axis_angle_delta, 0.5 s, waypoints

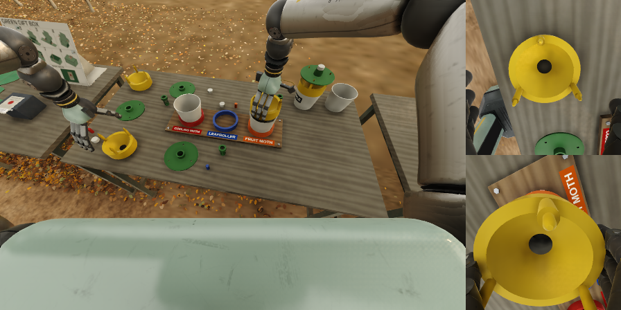R 632 -136 159, 0 0 -100, -87 50 0, 126, tips 0 -81 142, 23 63 147, 0 66 147, -23 63 147. L 514 518 134, 0 0 -100, 92 -38 0, 126, tips 0 86 139, 23 -84 140, 0 -84 140, -23 -84 141. Base. Head 0 60. Camera 122 2 627, 50 0 -87, 0 -100 0

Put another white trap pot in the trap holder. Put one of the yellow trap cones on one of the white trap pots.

right position: 0.0 0.0 -0.9; rotation: 0.66 0.09 -0.75 0.7; gripper: 11.4; thumb: 0.0 1.1 0.5; index: 0.0 -0.8 0.2; middle: 0.0 -1.0 0.2; ring: 0.0 -0.7 0.1
left position: 0.0 0.0 0.0; rotation: -0.40 -0.61 -0.69 0.1; thumb: 0.0 0.1 0.0; index: 0.0 0.0 0.0; middle: 0.0 0.0 0.0; ring: 0.0 0.0 0.0
base: 0.0 0.0 0.0
